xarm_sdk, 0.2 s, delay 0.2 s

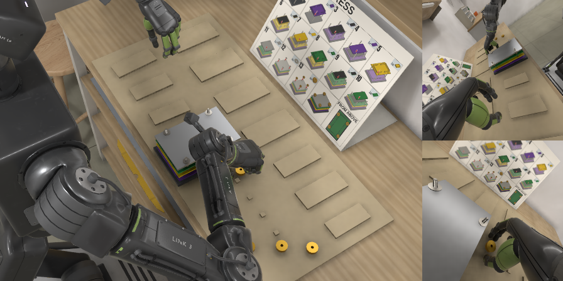R 449 -103 21, -1 1 -100, 100 1 -1, 37, tips 15 21 124, 24 73 126, 6 73 125, -10 40 66, -22 39 59. L 438 267 129, 0 0 -100, -25 97 -1, 30, tips 15 -25 125, 24 -69 126, 6 -70 126, -10 -40 66, -21 -39 60. Base. Camera 3 -709 1191, 30 50 -81, 85 -52 0
right.set_servo_cartesian([449.0, -103.3, 21.4, -179.6, -0.4, 90.7])
right.set_gripper_position(331)
right.move_thumb(14.6, 20.8, 124.2)
right.move_index(23.9, 73.0, 125.6)
right.move_middle(6.5, 73.2, 125.3)
right.move_ring(-9.8, 40.3, 66.0)
right.move_little(-21.5, 39.2, 59.4)
left.set_servo_cartesian([437.6, 267.4, 128.6, -179.7, 0.1, -165.3])
left.set_gripper_position(264)
left.move_thumb(15.3, -24.7, 124.7)
left.move_index(24.0, -69.5, 125.6)
left.move_middle(6.1, -69.5, 125.5)
left.move_ring(-9.7, -40.0, 66.0)
left.move_little(-21.2, -39.3, 59.7)
base.move(0.0, 0.0, 0.0)

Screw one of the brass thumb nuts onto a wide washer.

right.set_servo_cartesian([449.1, -103.3, 21.1, -179.7, -0.5, 90.8])
right.set_gripper_position(148)
right.move_thumb(14.6, 32.8, 124.2)
right.move_index(23.9, 60.0, 125.6)
right.move_middle(6.5, 61.2, 125.3)
right.move_ring(-9.6, 40.6, 65.6)
right.move_little(-21.1, 39.1, 58.8)
left.set_servo_cartesian([437.7, 267.3, 128.6, -179.7, 0.1, -165.3])
left.set_gripper_position(258)
left.move_thumb(15.4, -25.3, 124.0)
left.move_index(24.2, -69.2, 125.8)
left.move_middle(6.0, -69.7, 125.6)
left.move_little(-21.0, -39.3, 59.8)
base.move(0.1, 0.0, 0.0)
